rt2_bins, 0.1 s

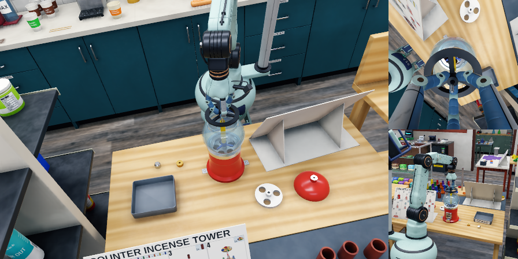R 395 -125 318, -1 0 -100, 47 -88 -1, 14, tips 0 -16 146, 12 7 146, -12 8 146. Base. Camera 1082 -255 939, -71 3 -70, 16 98 -12

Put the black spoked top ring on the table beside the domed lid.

0 128 128 143 128 128 128 254 128 128 128 128 128 128 128 128 128 128 128 128
